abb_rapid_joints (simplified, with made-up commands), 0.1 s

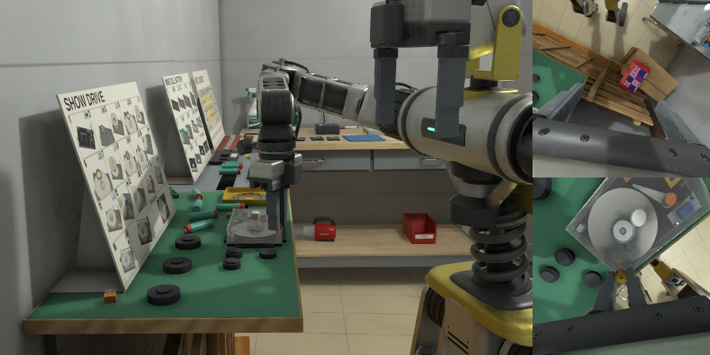R joints 110 49 -105 127 -79 82 123, 338 -161 1054, 0 0 -100, -73 -68 0, 16. L joints 155 54 -114 110 -46 106 -126, 310 240 1284, 0 0 -100, 0 100 0, 110. Torso joints 477. Base. Camera 608 734 1348, -26 -94 -22, -96 27 -2
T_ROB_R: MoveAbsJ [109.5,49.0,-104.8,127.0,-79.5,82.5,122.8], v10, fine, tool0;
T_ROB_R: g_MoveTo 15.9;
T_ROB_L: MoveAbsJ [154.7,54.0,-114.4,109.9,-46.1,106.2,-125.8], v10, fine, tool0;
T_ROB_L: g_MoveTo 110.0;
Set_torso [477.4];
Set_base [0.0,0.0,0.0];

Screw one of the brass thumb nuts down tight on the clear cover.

T_ROB_R: MoveAbsJ [109.7,49.0,-105.0,127.1,-79.5,82.3,132.3], v10, fine, tool0;
T_ROB_R: g_MoveTo 8.8;
Set_base [0.0,0.1,0.0];
